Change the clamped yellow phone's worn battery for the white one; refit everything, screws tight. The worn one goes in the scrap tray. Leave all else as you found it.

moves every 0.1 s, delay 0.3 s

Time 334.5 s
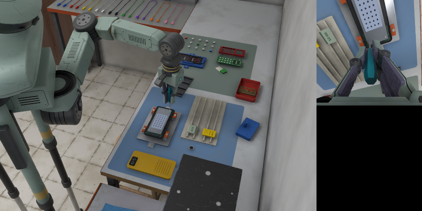C544 R511707475500600500416500554012e431653518

R500500501500446499500e498497499
R500501501500447499500
R500501500500446500500e501503501
R500500500500446500500e501501500
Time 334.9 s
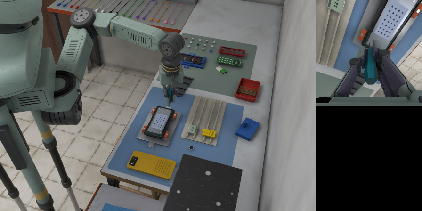C544 R511707476500600500403500478012e430647516

R501500500500445500500e501503501
R500500500500444500500e500500500
R500500500500446500500e501504501
R499501501500446500500e500503501
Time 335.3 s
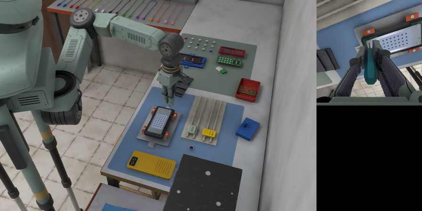C544 R511707476500600500457500410012e430647516

R500500500500445500500
R499500500500446500500e498493498
R499500500500446500500e500505502
R500501500499445500500e500504501
